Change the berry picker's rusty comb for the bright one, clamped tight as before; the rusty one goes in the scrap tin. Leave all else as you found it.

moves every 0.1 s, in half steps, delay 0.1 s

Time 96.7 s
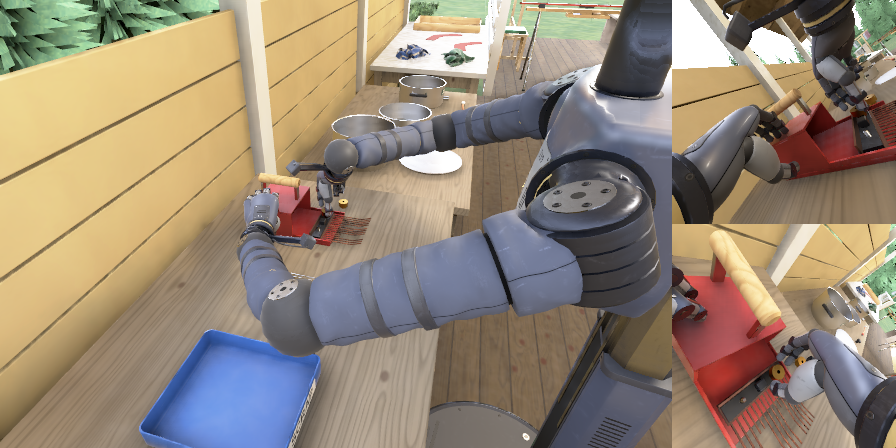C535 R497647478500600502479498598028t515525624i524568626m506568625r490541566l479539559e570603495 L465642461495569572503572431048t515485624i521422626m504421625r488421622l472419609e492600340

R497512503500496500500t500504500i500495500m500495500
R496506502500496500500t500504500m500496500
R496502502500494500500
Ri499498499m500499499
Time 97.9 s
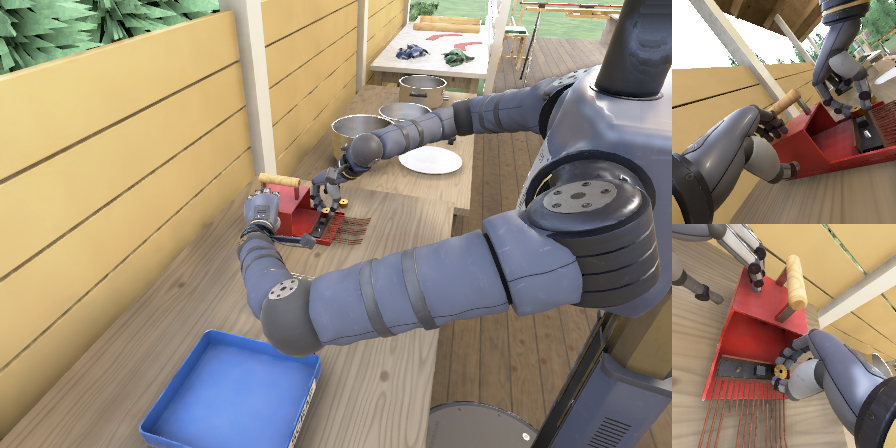C535 R497648478499600502411498545018t516530624i523562625m506563625r491540560l479540554e588595509 L465642461495569572503572431048t515485624i521422625m504422625r488421622l472419609e492600340

R499504501497406500500r499500497l500501498e544454529 Li500501501
R497504503497418500500t499510497r499501498l500501498
R497504503499424499500t499509498r500501498
R497502503500428500500t499508498l500501499
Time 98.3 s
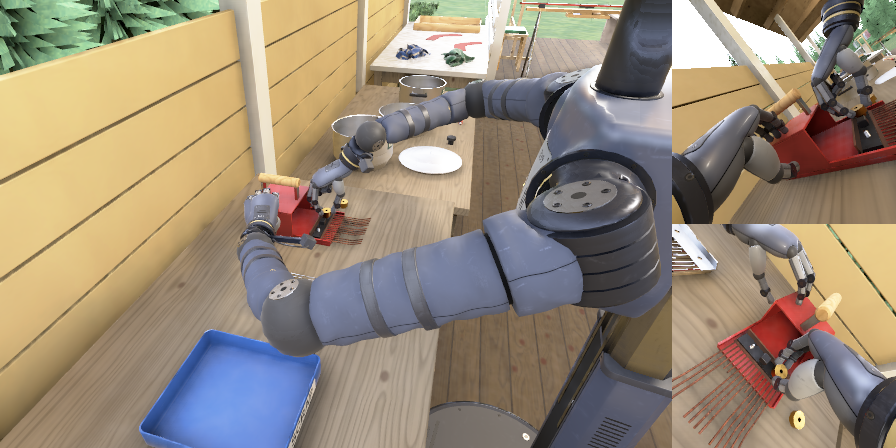C535 R497648478498600500402498481017t516530624i524561626m506563625r490541557l478541552e594586513 L465642460495569572503572431049t515485624i521421626m504421625r488421622l472419609e492600340

R496502504499432501500i499496499r500501499l500501499
R496502504499434499500t499506498i499498499m500497499
R496502504500430500500r499501500
R494502503500424500500i499497499l500499501e464530480 Li500502499
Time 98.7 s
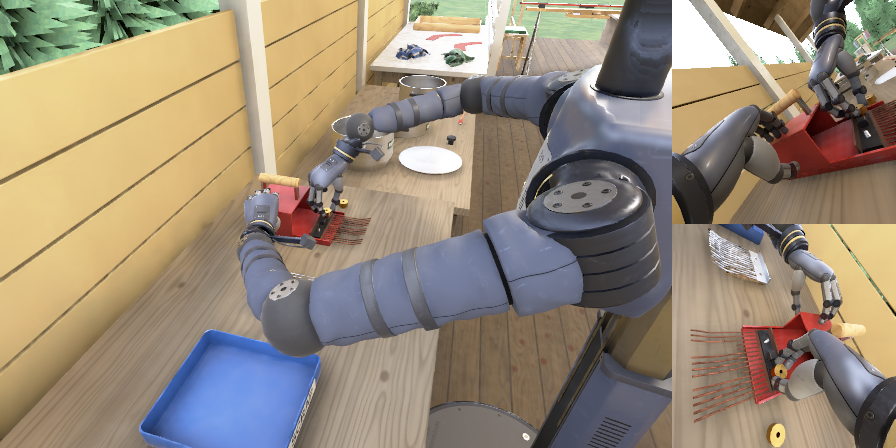C535 R497648478498600500424498435018t516530624i524562626m506563625r490542557l478542551e590586512 L465642460495569572503572431049t515485624i521421626m504421625r488421622l472419609e492600340

R496502502499418499500t498508498i499495499m500495499r500501500
R496502502499408499500t498510497i499494498m500495498
R494502503500406500500r500501499l501500499
R496502502500422500500t498511497m500495498 Lm501520495
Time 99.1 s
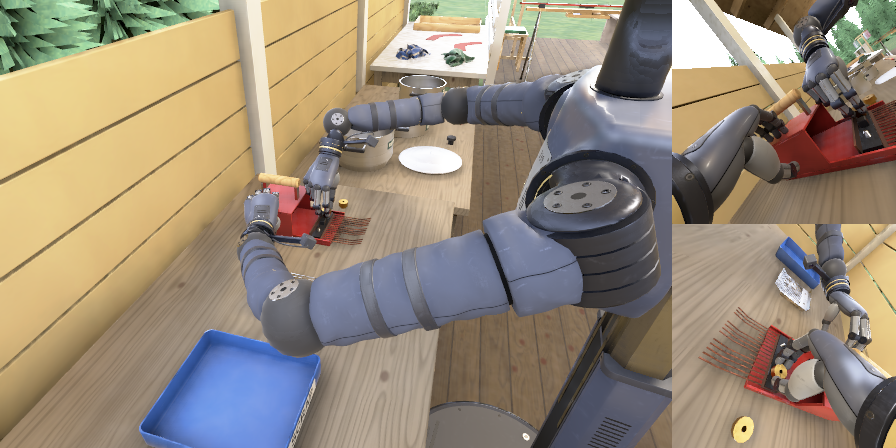C535 R497648478498600498480498402017t516530624i524561625m506563625r490543557l478541552e576591505 L465642461495569572503572431048t515485624i521422625m504421625r488421622l472419609e492600340

R496502502499448499500
R496502502500474497500
hold
hold
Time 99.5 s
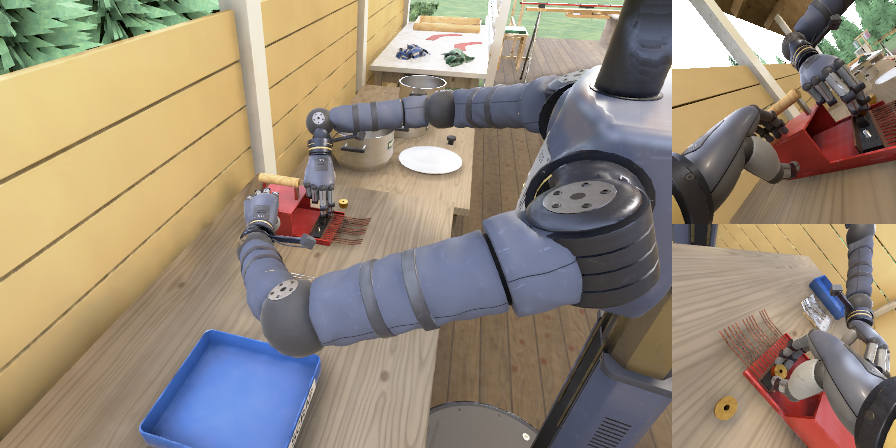C535 R497648478499600497504497400017t516530624i524561625m506563625r490543556l478541551e569590501 L465642461495569572503572431048t515485624i521422625m504422625r488421622l472419609e492600340

R496500502501502499500t498507498i500497499m500496499 Li500501501
R496498502501510499500t500502500i500499500m500499500
R496496502501538499500t500499500i500501500m500501500
R496496502500570500500t500498500i500502500m500502500
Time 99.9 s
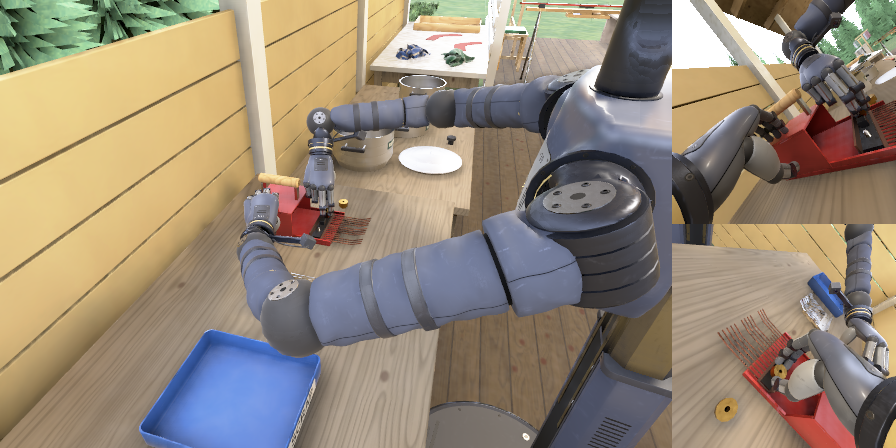C535 R497648478499600498490498400020t517528624i524562625m506563625r490543556l478541551e573591503 L465642461495569572503572431048t515485624i521422626m504421625r488421622l472419609e492600340

R499496501500590500500t500497500i500504500m500504500e585496543
R500500503500598500500t500495500i500507500m500506500r500499501l500500501
R499502501500590500500t499496500m500506500r500498503l500499503 Li500501499
R499504501499578499500r500497504
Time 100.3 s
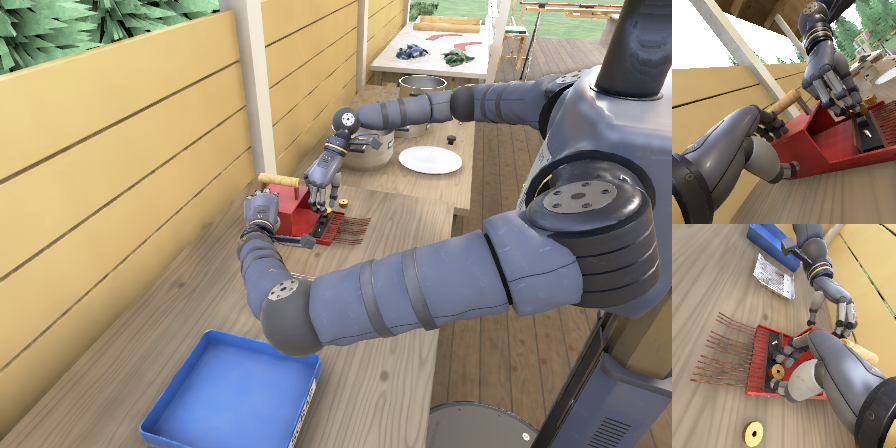C535 R497647478498600500429498429030t516524624i524569625m506569625r490542557l478541552e589589511 L465642461495569572503572431048t515485624i521422626m504422625r488421622l472419609e492600340

R497504500499572499500t499499500r500499506l501498505
R497502500500570500500i499501500l500500504
R497502500500570500500r500500503l500500502
R497504500500572500500r500500502l500500502
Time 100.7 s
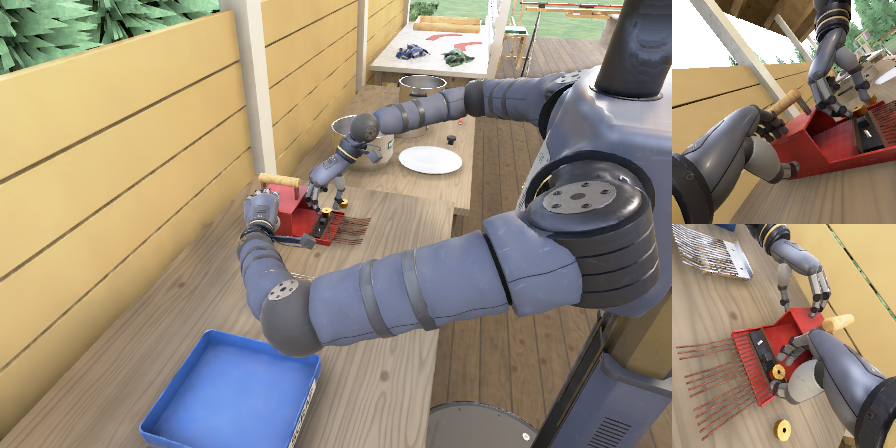C535 R497647478498600500403498475033t515523624i524571625m506571625r490541563l478540557e595588513 L465642461495569572503572431048t515485624i521422625m504422625r488421622l472419609e492600340

R496504502500580500500r500500502
R494502503499588501500r500500502
R494502503500594500500r500500502l501500501
R494502503501600499500l501500501 Li499502500
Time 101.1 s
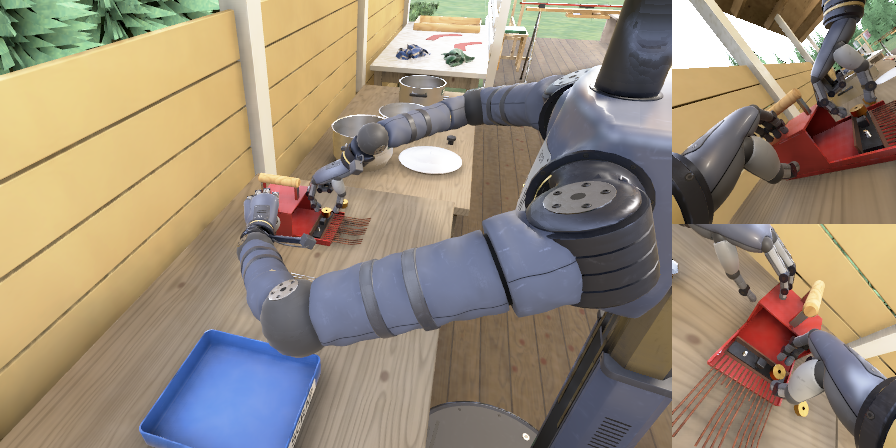C535 R497647478498600501408498539033t515523624i523571625m506571625r490540565l478539558e590595509 L465642461495569572503572431048t515485624i521422625m504422625r488421622l472419609e492600340

R494502503501606499500
R496504502501608499500l500500501 Lm500520495
R497504500501596499500e424530444
R497504500500572497500
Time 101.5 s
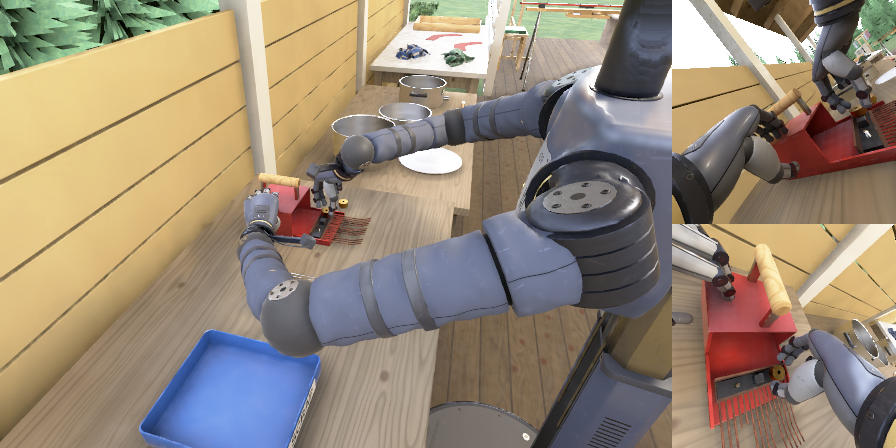C535 R497647478498600502461497592033t515523624i523571625m506571625r490541566l479539559e575603498 L465642461495569572503572431048t515485624i520422625m504422625r488421622l472419609e492600340

R497504503500544497500 Li501501501
hold
R497502503501504499500
hold
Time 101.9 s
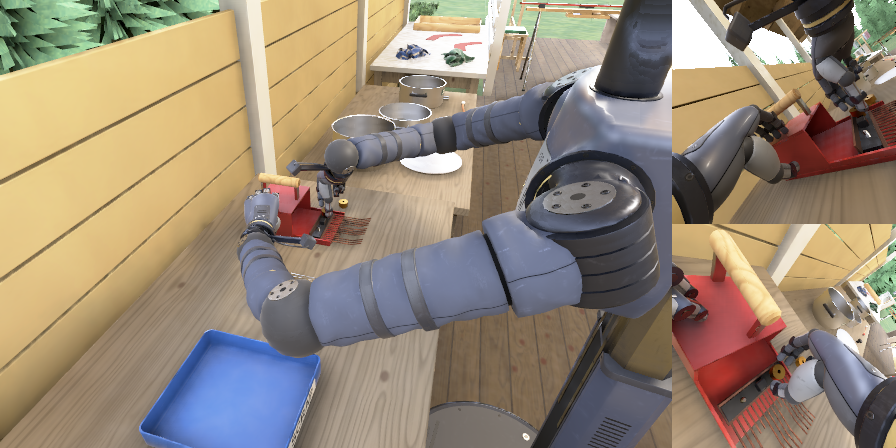C535 R497646478499600503480497598033t515523624i523571625m506571625r490541566l479539560e571605494 L465642461495569572503572431048t515485624i521422626m503422625r488421622l472419609e492600340

Lm501520495
R496506502499498499500t500505500i500495500m500495500 Li500502499
R497512503499496499500
R499514504500496500500i500495500m501495500
